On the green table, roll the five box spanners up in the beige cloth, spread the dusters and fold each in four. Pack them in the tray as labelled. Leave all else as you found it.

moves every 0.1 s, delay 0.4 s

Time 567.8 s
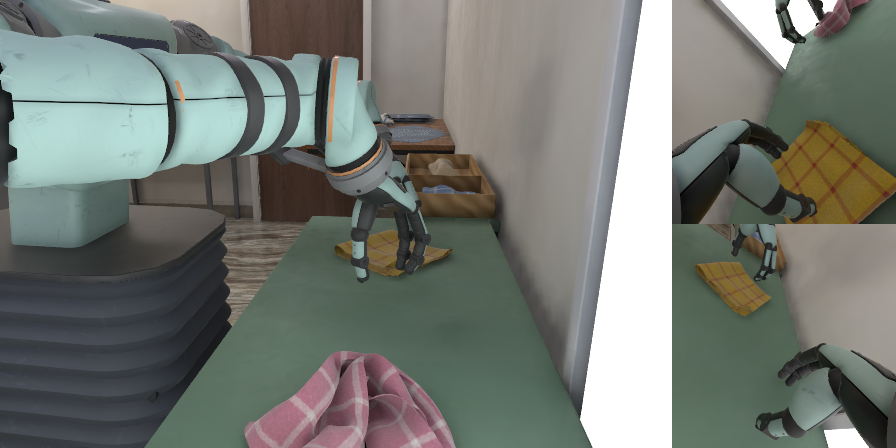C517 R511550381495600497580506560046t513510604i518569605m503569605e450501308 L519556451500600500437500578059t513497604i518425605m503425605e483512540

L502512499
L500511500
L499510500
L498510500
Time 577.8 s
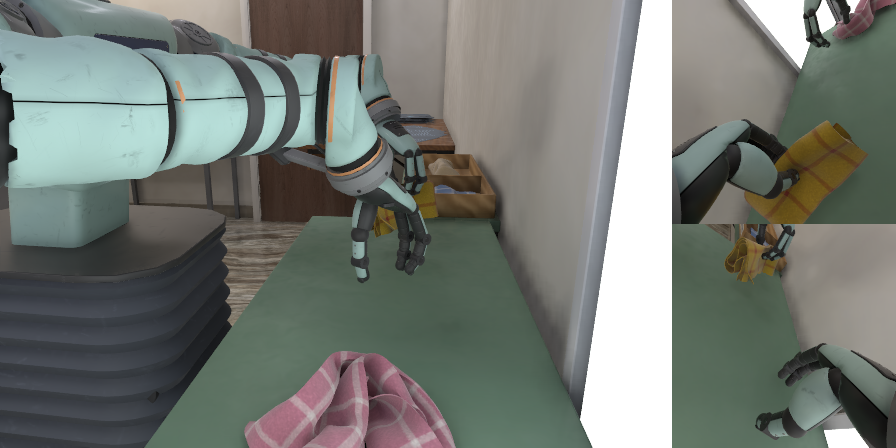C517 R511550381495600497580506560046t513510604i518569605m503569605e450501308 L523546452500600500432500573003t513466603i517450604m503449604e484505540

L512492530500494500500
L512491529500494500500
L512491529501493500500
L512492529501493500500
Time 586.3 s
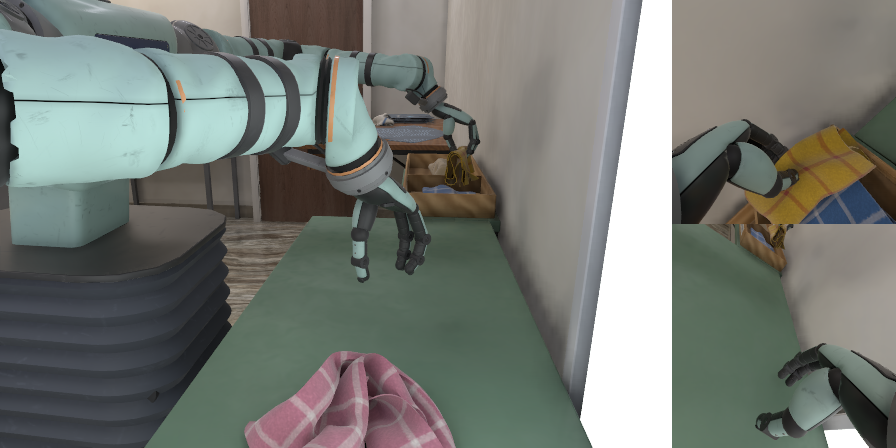C517 R511550381495600497580506560046t513510604i518569605m503569605e451501308 L563542521502600493401503516003t512466603i518450604m503449604e470492553

L494501464500500504500
L493501464500501504500
L493501464501501505500
L494502464501500505500
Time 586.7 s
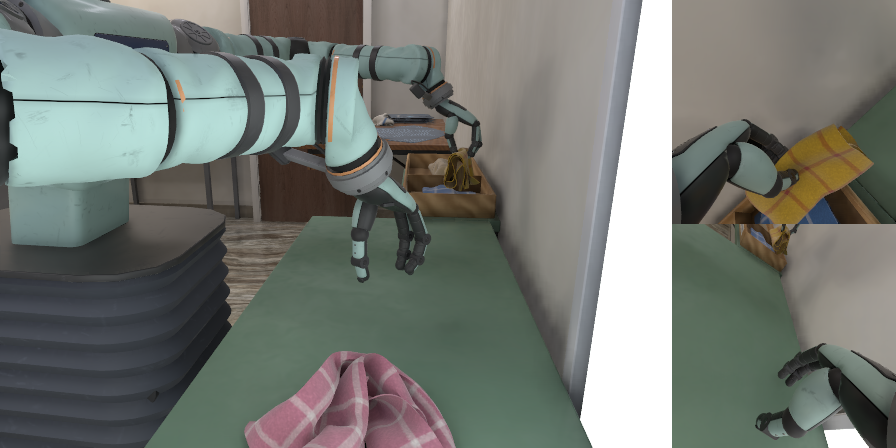C517 R511550381495600497580506560046t513510604i518569605m503569605e450501308 L560542506493600494401494515003t512466603i518450604m503449604e477492549

L495506467500500504500
L496511471501500505500
L496513472501500505500
L496514472500500505500
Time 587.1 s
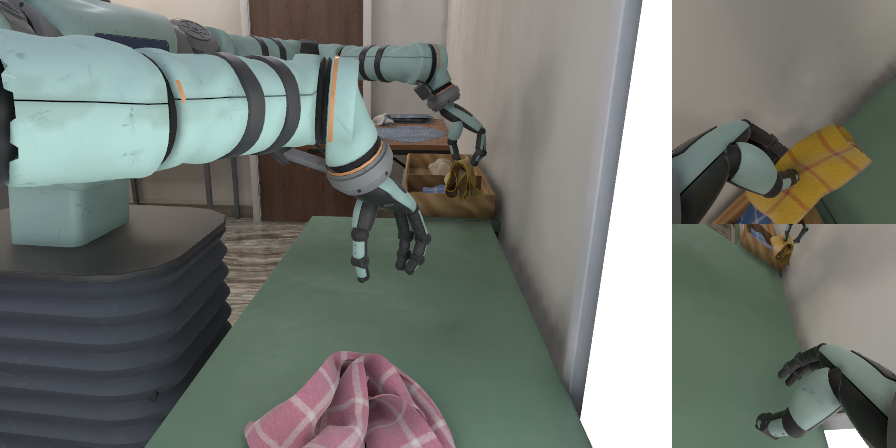C517 R511550381495600497580506560046t513510604i518569605m503569605e450501308 L558543490486599495402487516003t512466603i518451604m503449604e484494542

L496513473500500505500
L495513475501500504500
L495510483501500502500
L495507493500500501500
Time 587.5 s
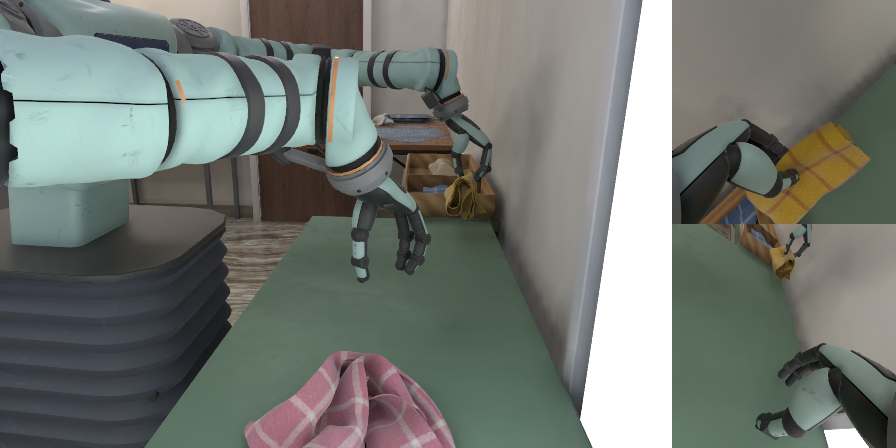C517 R511550381495600497580506560046t513510604i518569605m503569605e450501308 L556549477479598497403479516003t513466603i518451604m503449604e491498534

L494506498
L494505499
L493504500
L491502501
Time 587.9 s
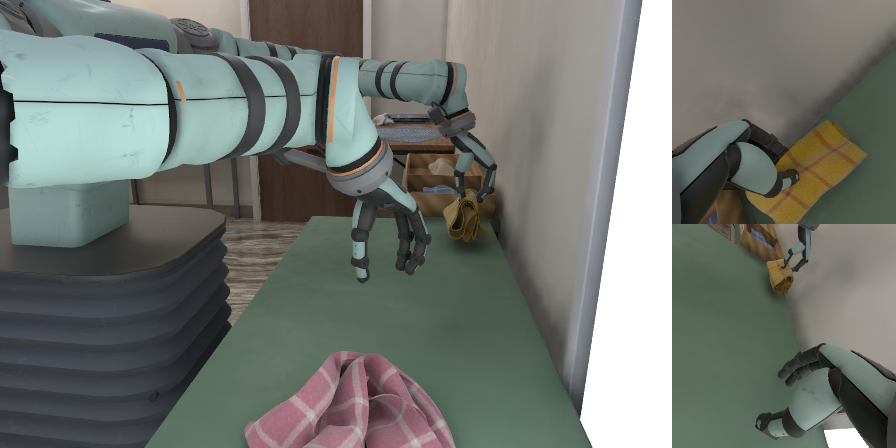C517 R511550380495600497580506560046t513510604i518569605m503569605e450501308 L554555468473596498405474515003t513466603i518451604m503449604e494501529

L490501502
L489501501
L490501501
L491501502
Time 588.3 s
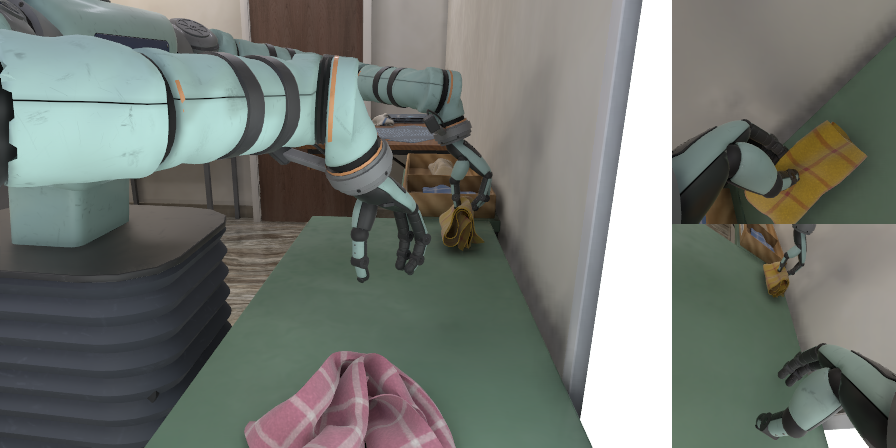C517 R511550381495600497580506560046t513510604i518569605m503569605e450501308 L552557467473596497405474515003t513466603i518451604m503449604e493502530

L494500501
hold
hold
hold
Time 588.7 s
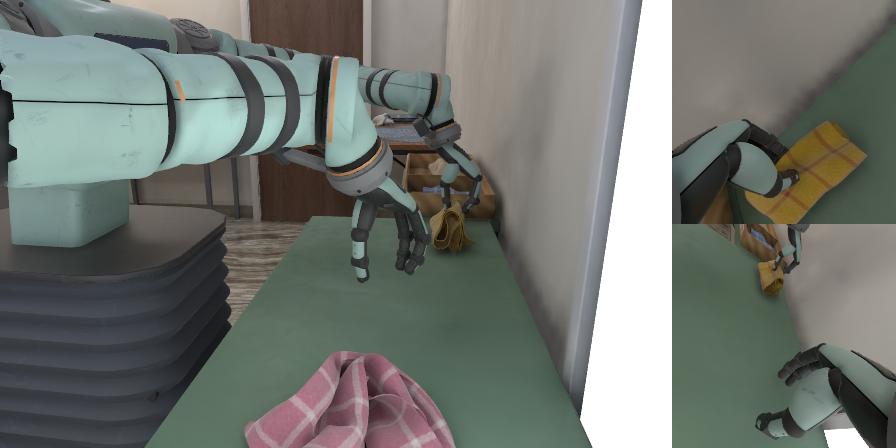C517 R511550381495600497580506560046t513510604i518569605m503569605e450501308 L547558468473596497405474515003t513466603i518451604m503449604e491502533

hold
L499498501
hold
hold
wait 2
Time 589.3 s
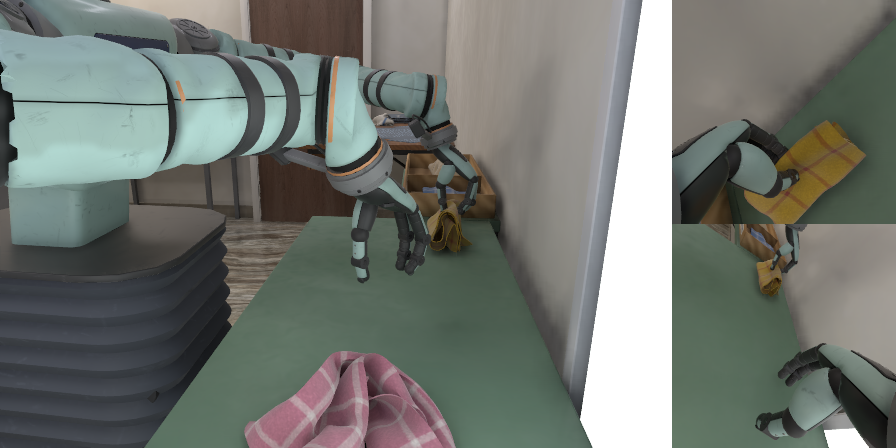C517 R511550381495600497580506560046t513510604i518569605m503569605e450501308 L547558468473596497405474515003t513466603i518451604m503449604e491502533

L498500501501500505500
L498502501503500510500
L498502500503501511500
L497502500503501511500
L494502501503500508500
L492501501502500504500
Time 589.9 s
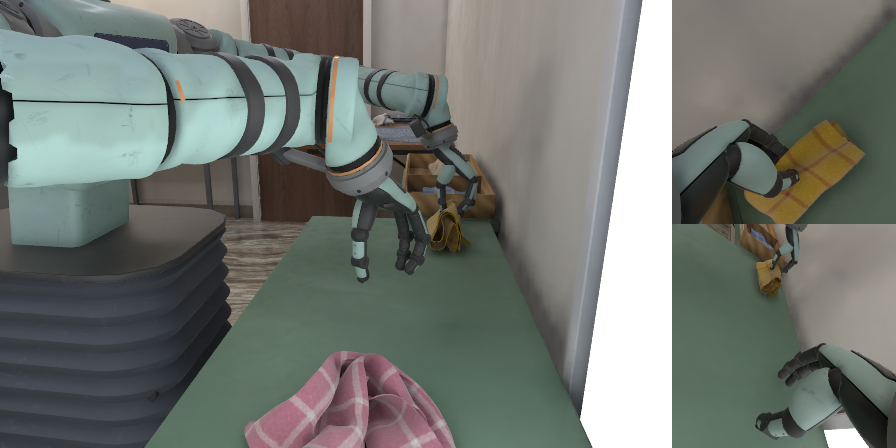C517 R511550381495600497580506560046t513510604i518569605m503569605e450501308 L546559469466594499407466515003t513466603i518451604m503450604e492502531

L491501501501500503500
L491502502501500503500
L491502502501501503500
L492501501501501503500
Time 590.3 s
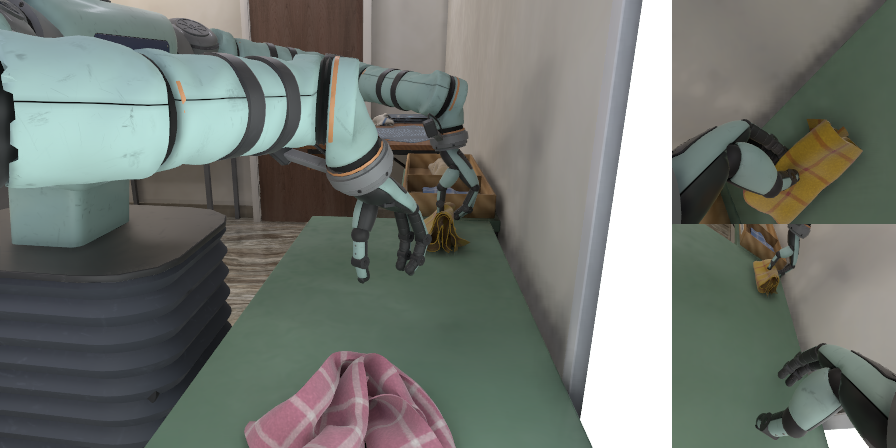C517 R511550380495600497580506560046t513510604i518569605m503569605e450501308 L544560469455589503412455514003t513466603i518451604m503450604e494501528

L495500501
L497499500
hold
hold
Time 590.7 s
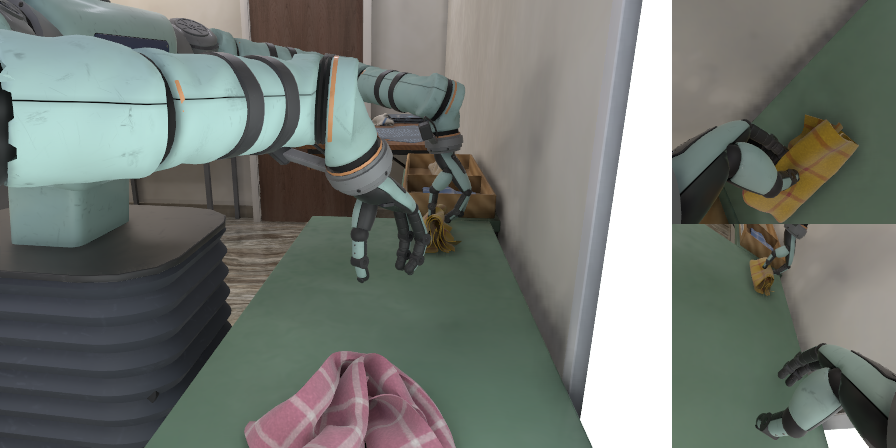C517 R511550381495600497580506560046t513510604i518569605m503569605e450501308 L540562470451587505414450514003t513466603i518451604m503450604e494501528

hold
L503498500500500497500
L506498499499500493500
L506498499499500492500
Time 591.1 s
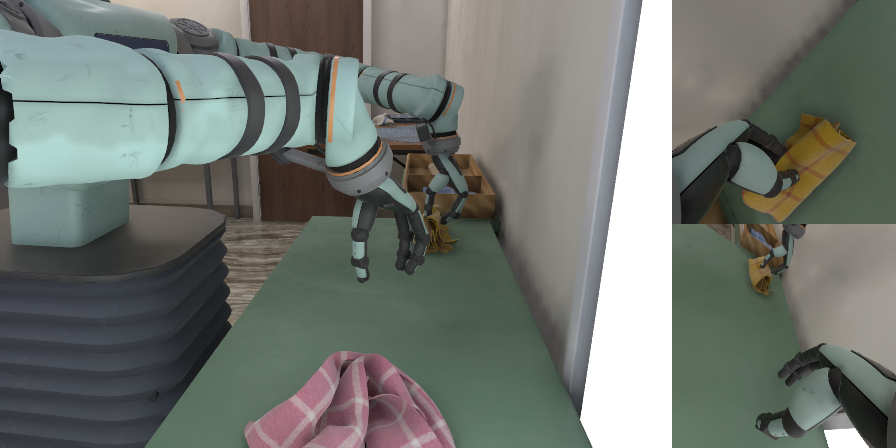C517 R511550381495600497580506560046t513510604i518569605m503569605e450501308 L540562470450587505414450514003t513466603i518451604m503450604e494501528

L507498499500500493500
L507498499500500493500
L506499498499500492500
L506500499499500491500
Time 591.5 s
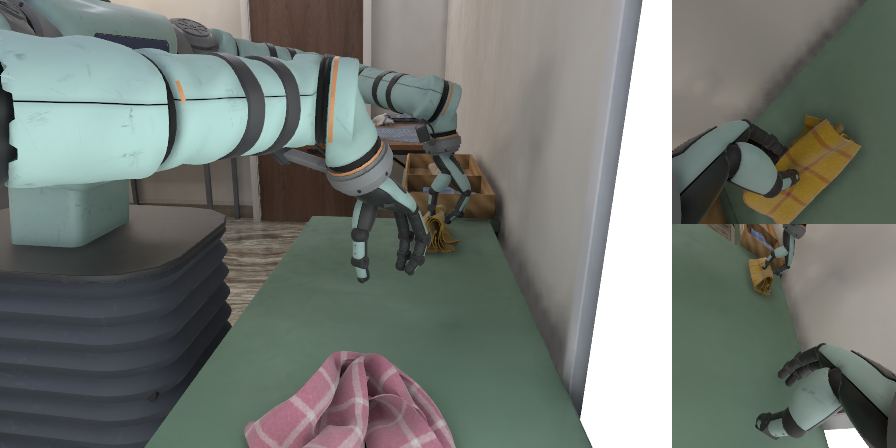C517 R511550381495600497580506560046t513510604i518569605m503569605e450501308 L543562469458591504410458514003t513466603i518451604m503450604e493502529

L506500499499500491500
L506500499499500491500
L506501499499500491500
L506501499500501491500
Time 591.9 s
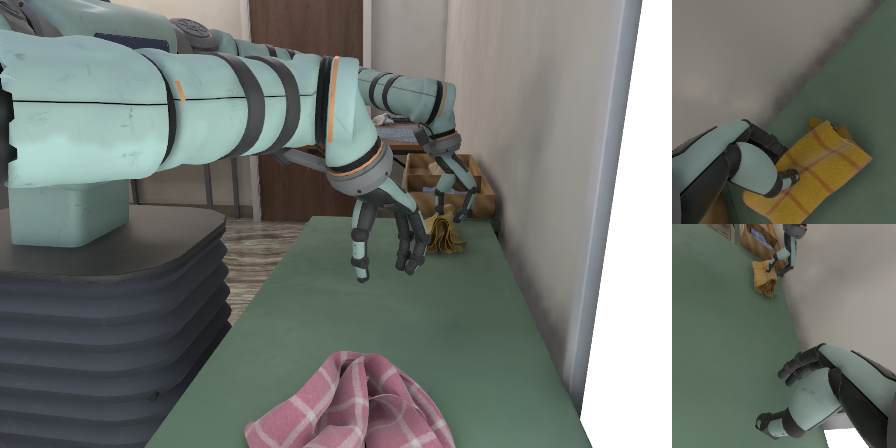C517 R511550380495600497580506560046t513510604i518569605m503569605e450501308 L546562469468595503406468514003t513466603i518451604m503450604e493503530

L506500499500501491500
L503499499499500494500
hold
L499499500
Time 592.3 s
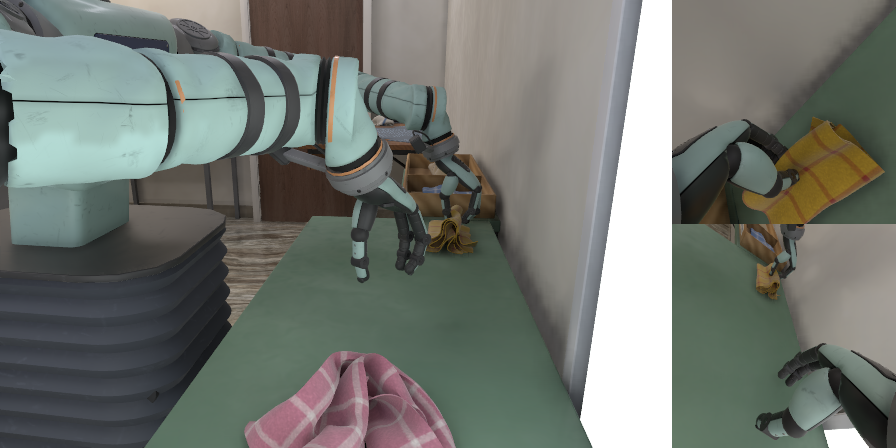C517 R511550381495600497580506560046t513510604i518569605m503569605e450501308 L550563468481598503403481515003t513466603i518451604m503449604e492505531

hold
hold
hold
L495500501500500498500
L491501501500500496500
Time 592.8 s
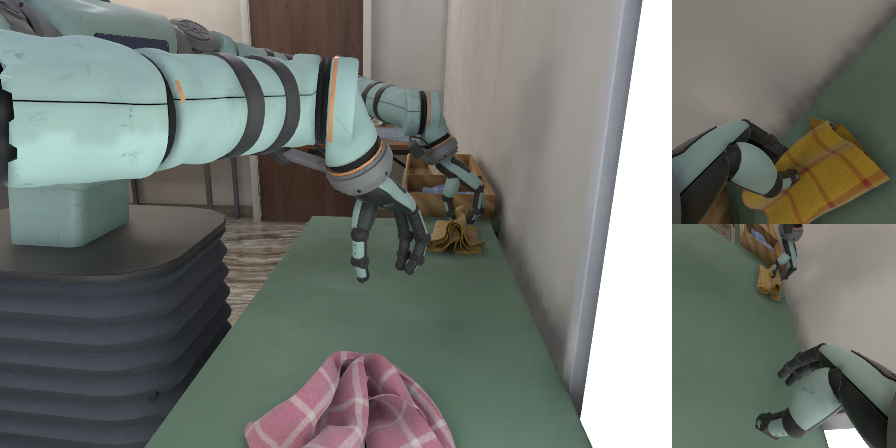C517 R511550381495600497580506560046t513510604i518569605m503569605e450501308 L551564468486599502402486516003t513466603i518451604m503449604e491506531

L490502502500500496500
L490502502500500496500
L489502501499500496500
L489502501499500496500
L490502502500500497500
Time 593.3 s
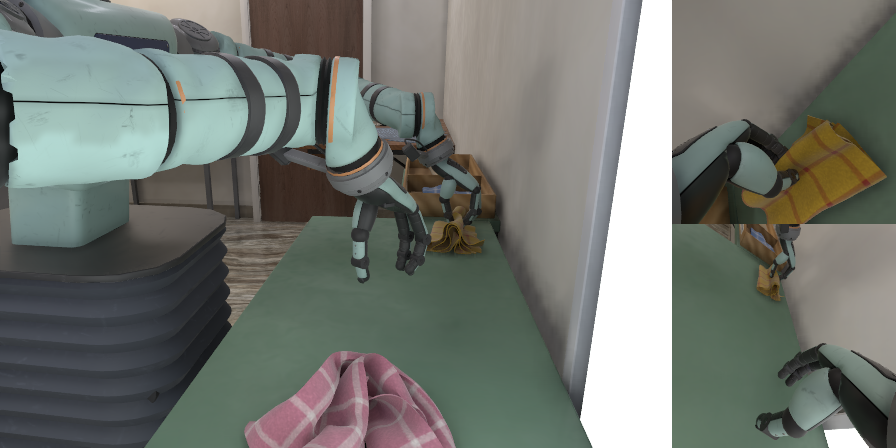C517 R511550381495600497580506560046t513510604i518569605m503569605e450501308 L549564468490599502402490516003t513466603i518451604m503449604e489507534

L490502502500500498500
L491501501e498499504
L490501501499500499500e498499503
L490501501499500498500
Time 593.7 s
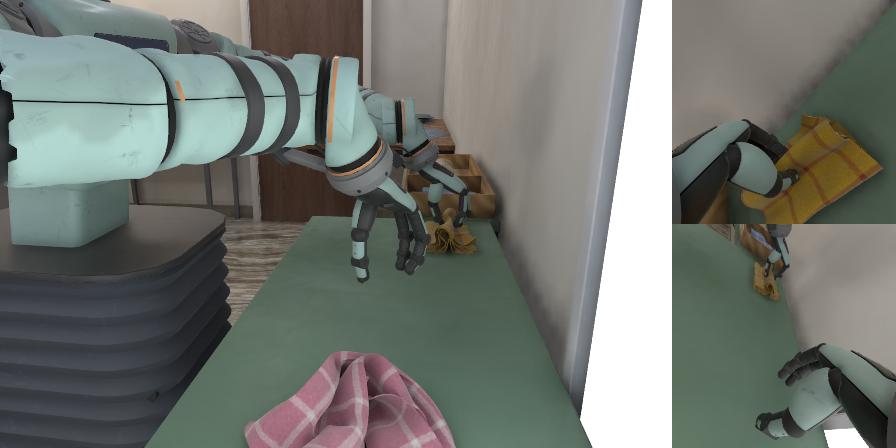C517 R511550381495600497580506560046t513510604i518569605m503569605e450501308 L545566469496600501401496516003t513466603i518451604m503449604e487508537

L491501502
L494501501
hold
L499499500
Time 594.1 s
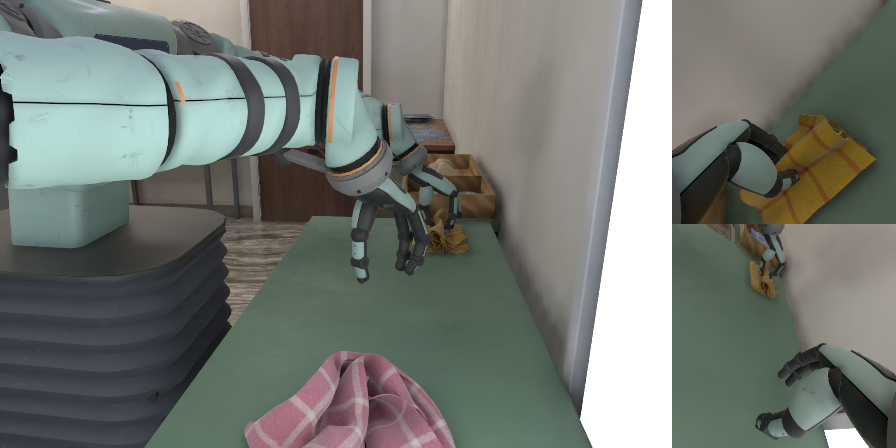C517 R511550381495600497580506560046t513510604i518569605m503569605e450501308 L541567469499600500401499516003t513466603i518451604m503449604e485508539

hold
hold
Lt501496499i500504499m500502500
L499500500t500504500i500499500m500499500
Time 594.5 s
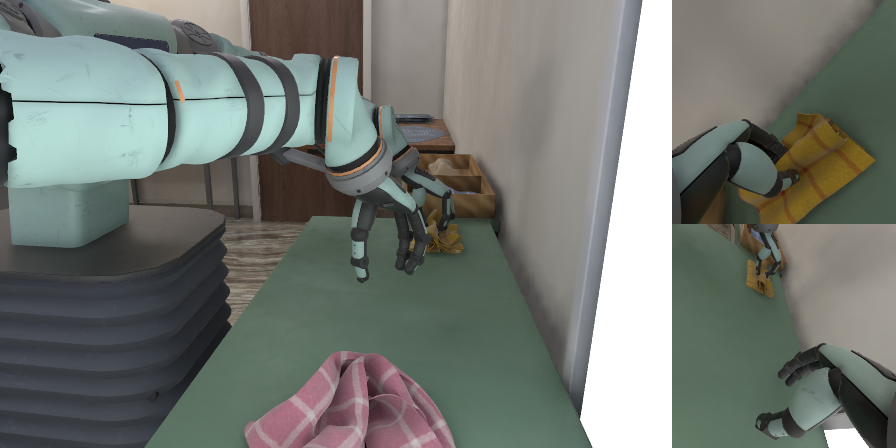C517 R511550381495600497580506560046t513510604i518569605m503569605e450501308 L540568470500600500401500516004t513466603i518450604m503449604e484508539

L499500500500500499500t500510501i500494501m500495501
L499500500t500510501i500494501
Lt500508501i500495501
Lt500503500i500498500
Lt500501500
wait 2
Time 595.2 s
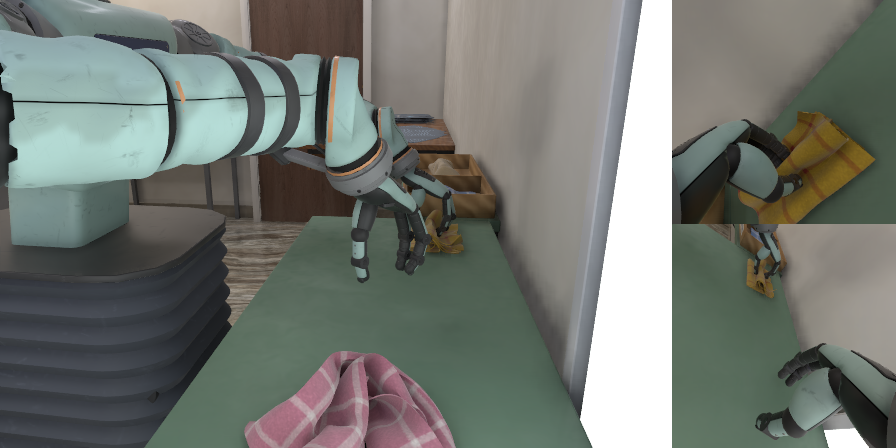C517 R511550381495600497580506560046t513510604i518569605m503569605e450501308 L540568470500600500401500516018t513476604i518445605m503445605e484509539

L499500500
hold
L499500501
L500501501t500503500i500498500m501497500
Lt500504501i500497500m501496500
Lt500505500i500496500m500495500
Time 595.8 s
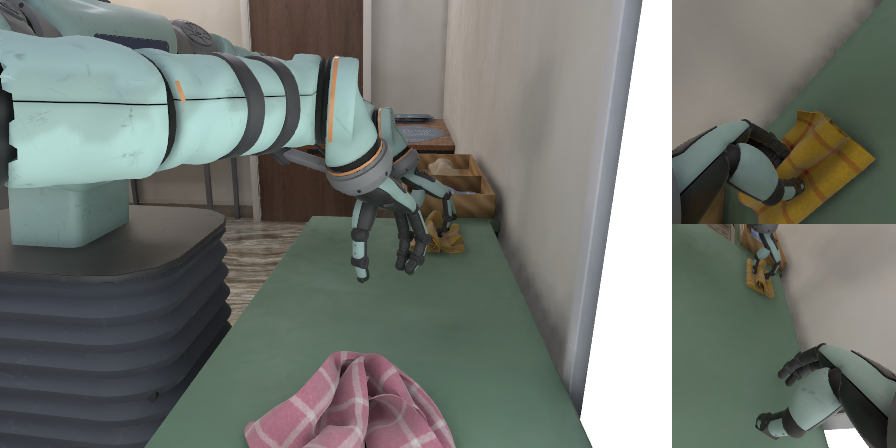C517 R511550381495600497580506560046t513510604i518569605m503569605e450501308 L540568469500600500401500516019t513476604i518444605m503445605e484509539

Lt500506501i500494501m500494501
L499501500m500495501
Lt500505500i500496500m500496500
Lt500506500i500495500m500495500
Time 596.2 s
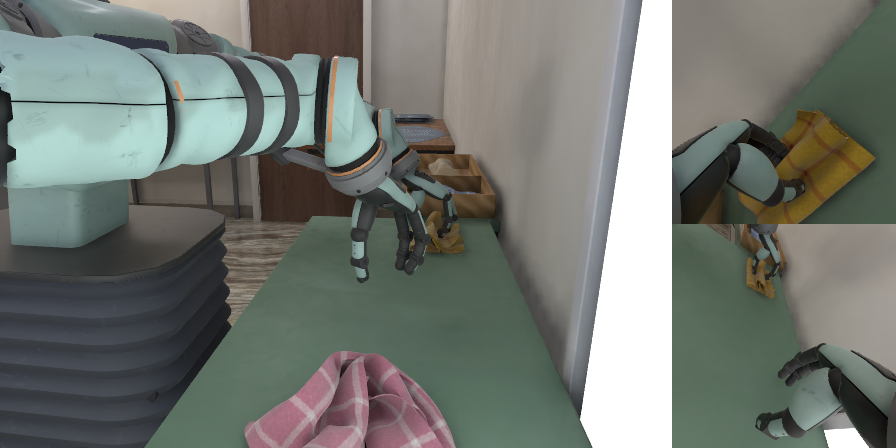C517 R511550381495600497580506560046t513510604i518569605m503569605e451501308 L540569470500600500401500516024t513479604i518443605m504442605e484509539

Lt500506500i500494500
Lt500507500i500493500m500494501
Lt500507500i500494500m500495501
Lt500508500i500494500m500494500
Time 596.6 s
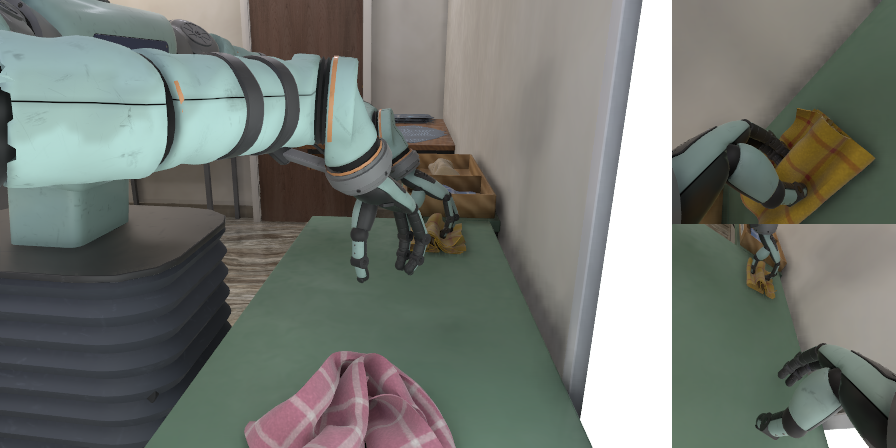C517 R511550381495600497580506560046t513510604i518569605m503569605e451502308 L540569469500600500401500516033t513483604i518438605m504437605e484509539

Lt500507500i500495500m500495500
Lt500507500i500494500m500494500
Lm500495500
L499501501t501507499i500495499m500494500
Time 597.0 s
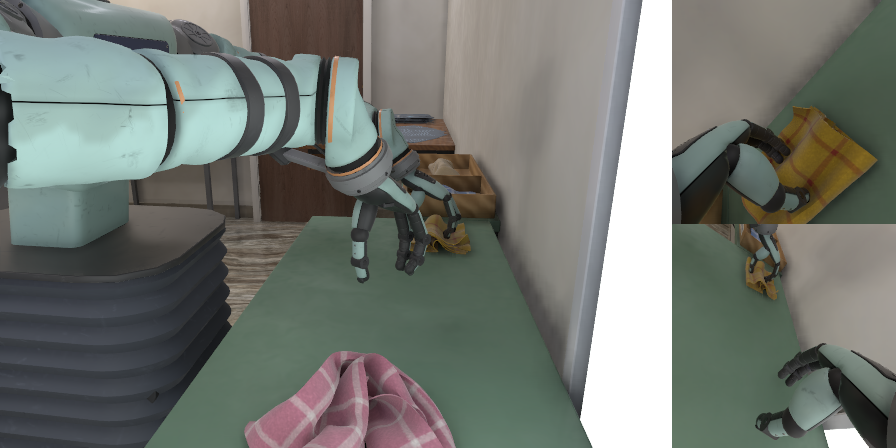C517 R511550381495600497580506560046t513510604i518569605m503569605e451502308 L540569469500600500401500516047t512490604i518431605m504431605e484509539

hold
Lt501507499i500495499m500494500
Li500496500
Lt500507500m500492500
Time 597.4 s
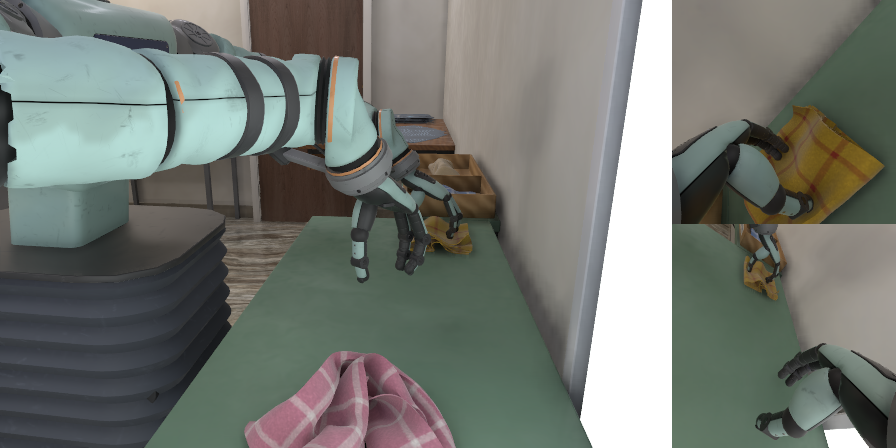C517 R511550381495600497580506560046t513510604i518569605m503569605e451502308 L540569470500600500401500516055t512495604i518426605m504427605e484509539

Li500500501
L499501500t500507500i500500501m499491500
Li500499501m499492501
Lt500507499i500497500m499492500
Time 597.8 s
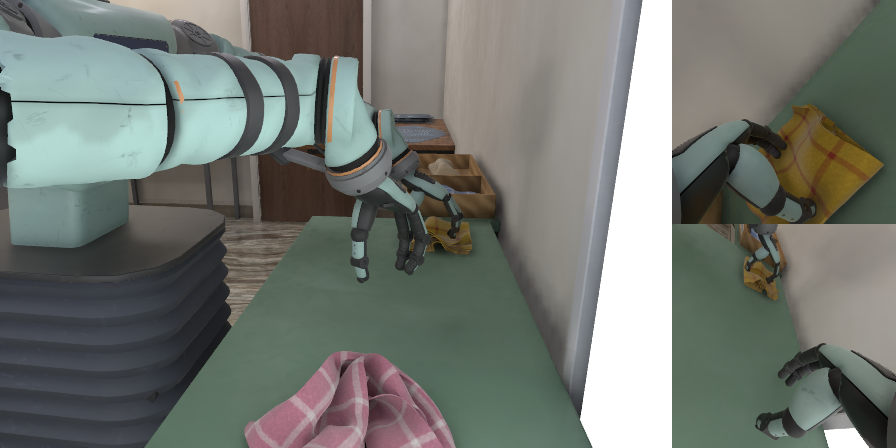C517 R511550380495600497580506560046t513510604i518569605m503569605e451502308 L540569470501600500401500516064t513500604i518421605m504423604e484509539

Lt500507499i500496500m500492500
Lt500506499i500495500m500492500
L500501501500500501500t500500501i500495500m500493500
Lt500497501m500496500
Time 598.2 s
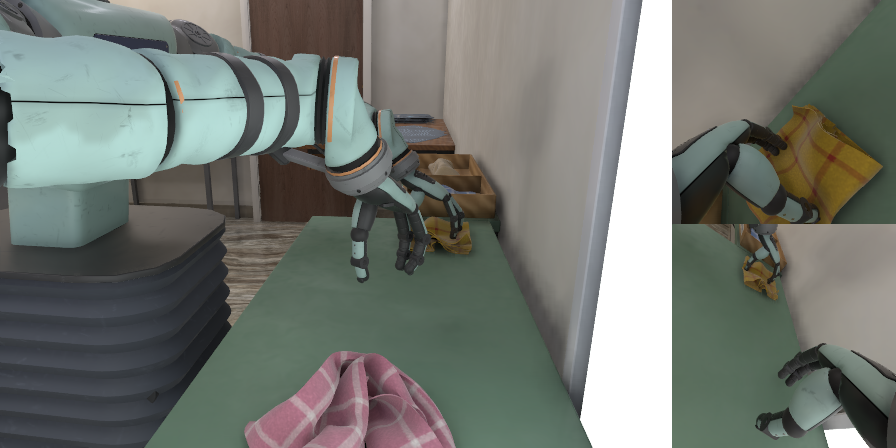C517 R511550381495600497580506560046t513510604i518569605m503569605e451502308 L540569469501600500401501516073t513504604i518421606m503418605e484509539

Lt500495501
Lt500491502i500505501m500504501
Lt500488502i500508502m500506501
Lt500487502i500509502m500507501
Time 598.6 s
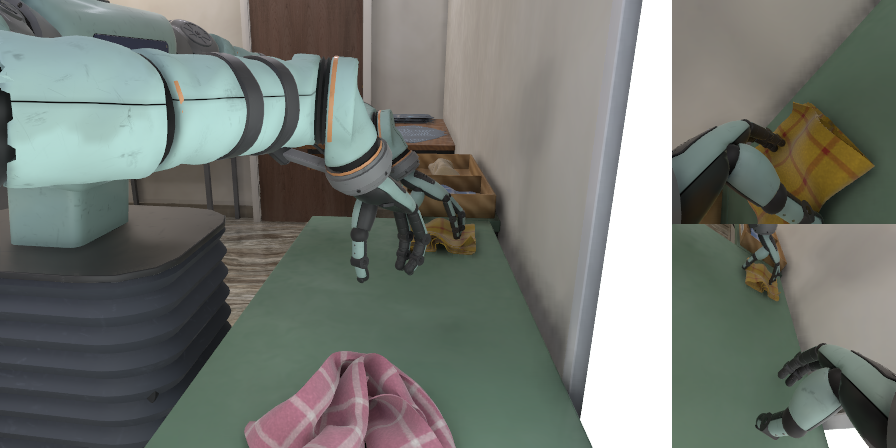C517 R511550380495600497580506560046t513510604i518569605m503569605e451502308 L540569470501600500401501516080t512508604i517414605m503410605e484509539

hold
Li500506501
L498502500
hold
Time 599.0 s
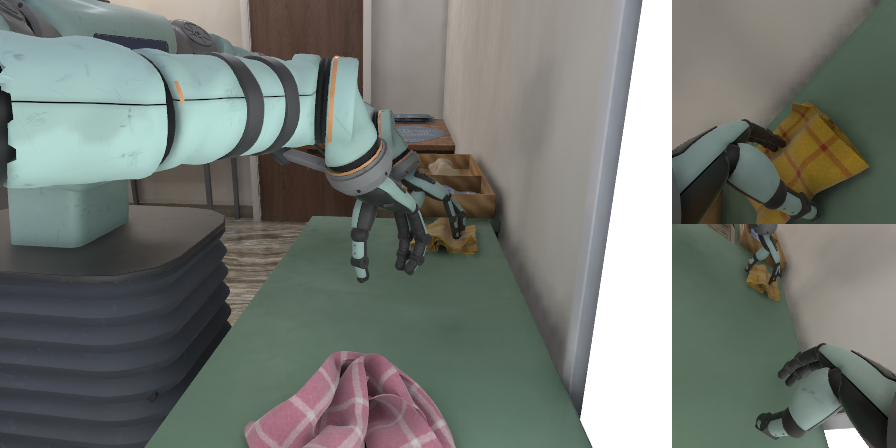C517 R511550380495600497580506560046t513510604i518569605m503569605e451502308 L540569470501600500401501516067t513496606i517418606m503413605e484509539

Lt500501499i500503500
L498501501t500503499i500501500
L498495501t500504499
L498488500t500505499
L498482500t500504499i500500499
L497481500500501501500t500506499i500497499m500501500
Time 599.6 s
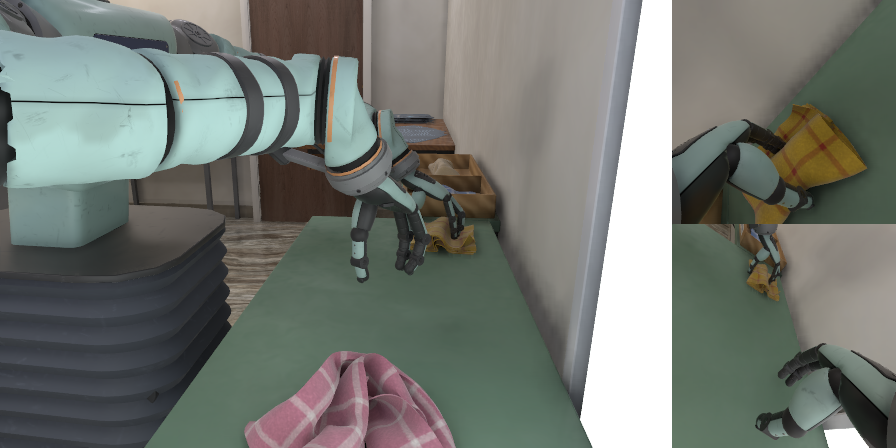C517 R511550380495600497580506560046t513510604i518569605m503569605e451502308 L540569470501600500401501516062t513492606i517420606m503415605e484509539

L497485500t500502499i500496499m500500499
L497490500500501501500t500496500i501500500m500502500
L497492500500502500500t500497500i500503500m500503500
L496493501t500496500i500505500m500507500
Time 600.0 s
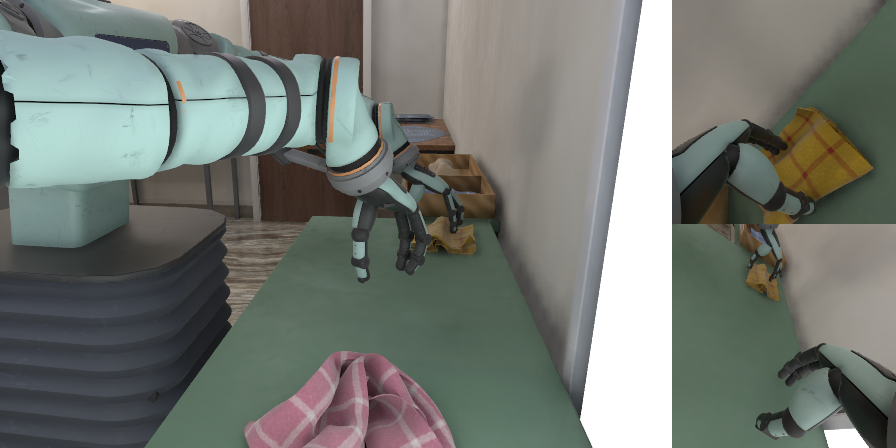C517 R511550381495600497580506560046t513510604i518569605m503569605e450501308 L539563470500600500401500516066t512498605i517421606m503418606e484506540

L496493501500501500500t500496500i500509500m500510500
L496493500500502500500i500503500m500505500
L497494500i500502500m500504500
Li500502500
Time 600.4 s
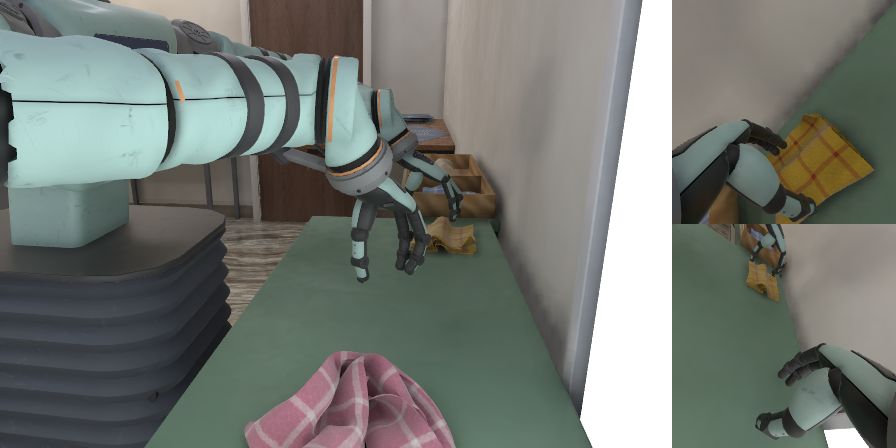C517 R511550381495600497580506560046t513510604i518569605m503569605e450501308 L538560470499600500402499518061t513496605i518422606m503421605e484503541

Lm500502500
hold
L500499500t500501500m500499500
L504501499500499499500
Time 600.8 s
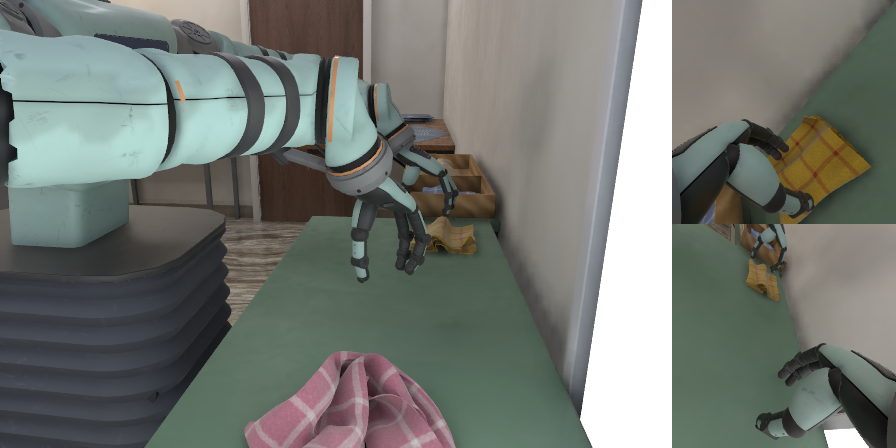C517 R511550381495600497580506560046t513510604i518569605m503569605e450501308 L537558470499600500402499520053t513493605i518426606m503428605e483502542

L509503498500498498500t500503500i500498500m500498500
L511504497500497498500t500502500m500498500
L511505497500497497500
L506506498
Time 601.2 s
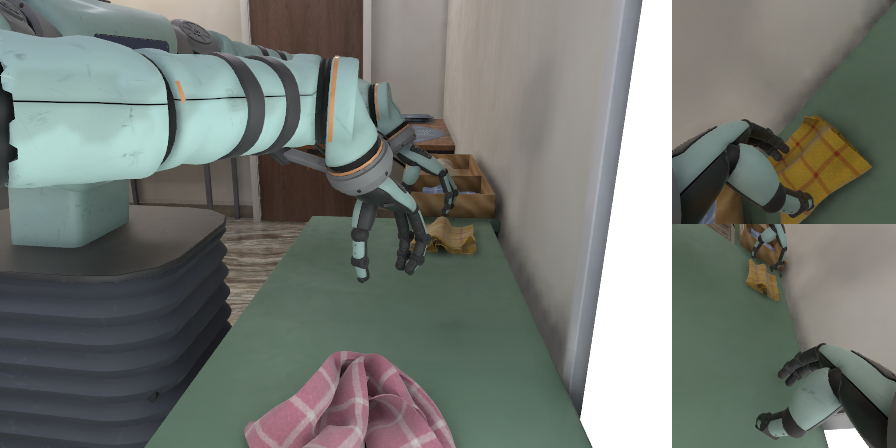C517 R511550381495600497580506560046t513510604i518569605m503569605e450501308 L539559470500600500402500519052t513493605i518428606m503428605e484503542

L501508499
L499509500
L498510501
L498510500
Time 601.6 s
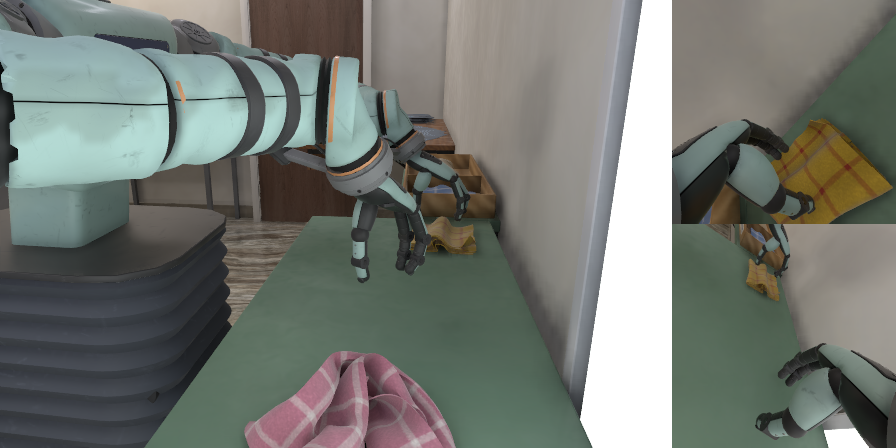C517 R511550381495600497580506560046t513510604i518569605m503569605e451501308 L543562468503600500401503516055t512494605i518427606m503426605e485506539

L499509500
L499505500
L499501500
hold
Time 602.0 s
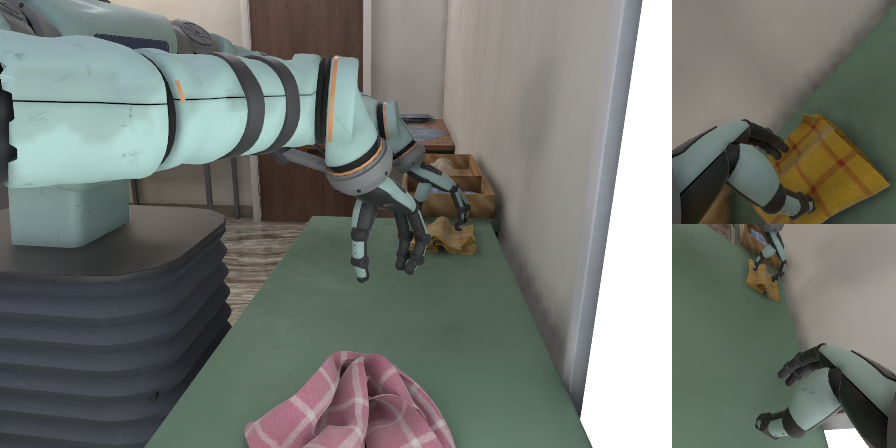C517 R511550381495600497580506560046t513510604i518569605m503569605e450501308 L543566469503600500401503516055t512494605i518427606m503426605e485509538

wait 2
L499500500
L499501500499500500500t501501500
L499501501
hold
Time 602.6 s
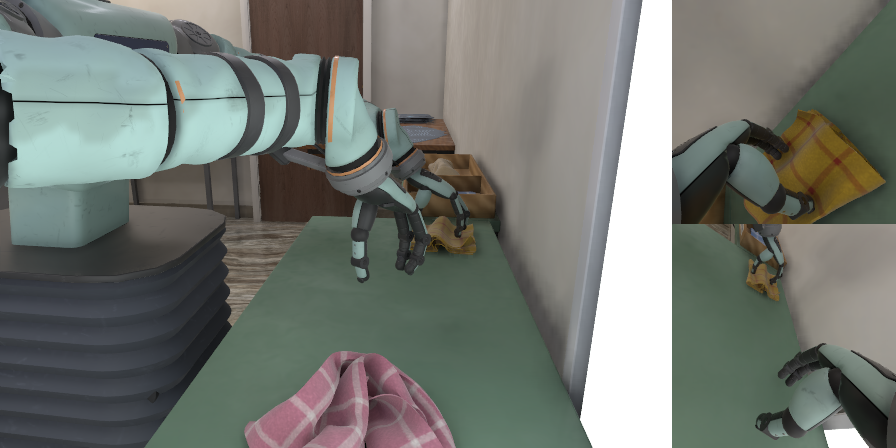C517 R511550381495600497580506560046t513510604i518569605m503569605e450501308 L543568469503600500401503516055t512494605i518427606m503426605e485510538

Li500498500
L500501500
L501501500t499500500
L501501500t499502500i500497500m500497500
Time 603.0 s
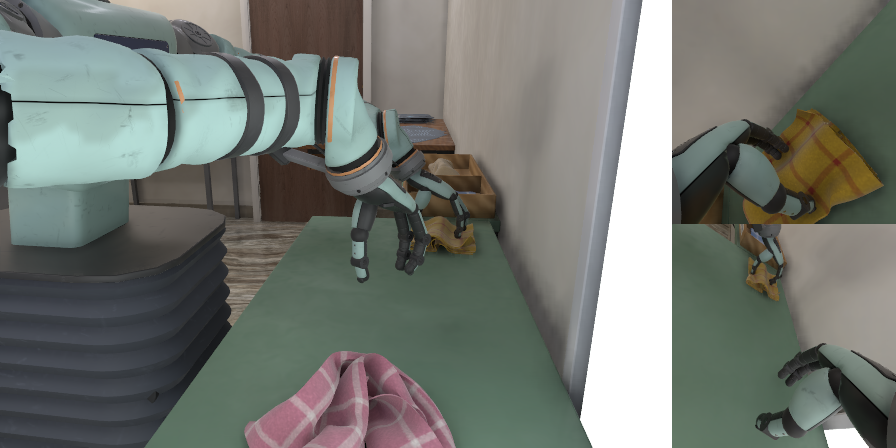C517 R511550380495600497580506560046t513510604i518569605m503569605e450501308 L543569469503600499401503516056t513495605i518427606m503426605e484510538

L501501500t499503500i500497499m500496500
L501502500t499504500i500495499m500494500
L501502500t499504500i500495499m500495500
L501502500t499506500i500496500m500493500
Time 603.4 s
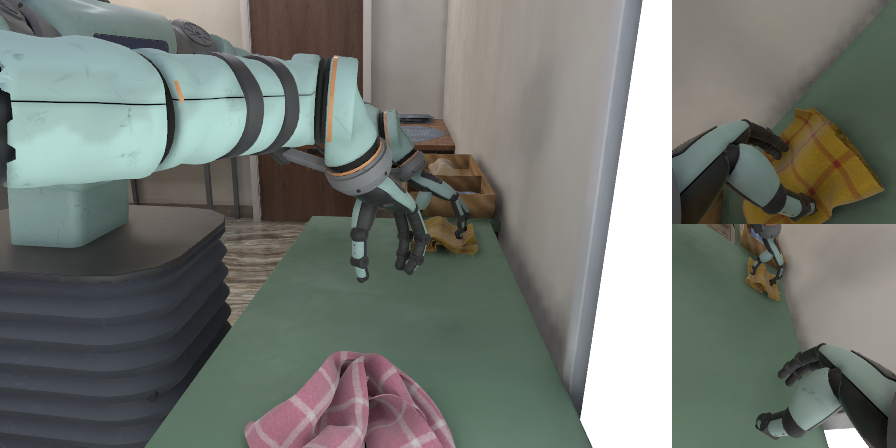C517 R511550380495600497580506560046t513510604i518569605m503569605e451501308 L543569469503600499401503516059t513497605i518425606m503426605e485511538

L501502500
L501502500t500507499i500497500m501493499
L501502501t500507498m501494499
L501502501t500509498i500496500m501492500
